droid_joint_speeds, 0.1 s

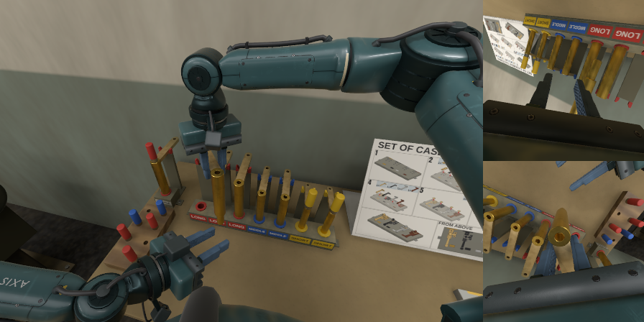R joints 108 15 -100 89 108 -84 57, 450 -7 275, -1 2 -100, -26 97 2, 24. L joints 79 46 -125 137 -33 -42 108, 345 4 170, 53 -78 -33, 80 59 -12, 37. Torso joints 489. Base. Camera 115 -14 577, 76 -12 -64, -16 -99 0

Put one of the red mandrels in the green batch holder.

[0.00, -0.55, -0.10, -0.97, 0.04, -0.11, 0.55, 1.00, 0.44, -0.17, -0.04, 0.05, 1.67, -0.20, -0.34, 0.66, 0.010, 0.000, 0.000, 0.00]
